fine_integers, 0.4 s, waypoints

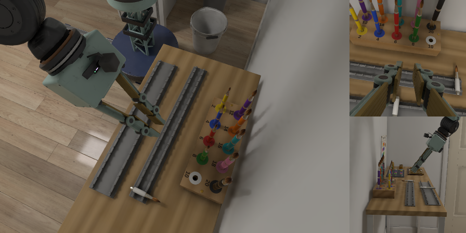R 730 470 941, 1 58 -81, 100 -2 0, 23. Camera 882 596 1427, -36 -15 -92, -37 93 -1
72998,47037,94144,-18844,-18467,-6041,2308

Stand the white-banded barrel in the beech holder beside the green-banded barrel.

72075,42617,92013,-21579,-21275,-1627,2307
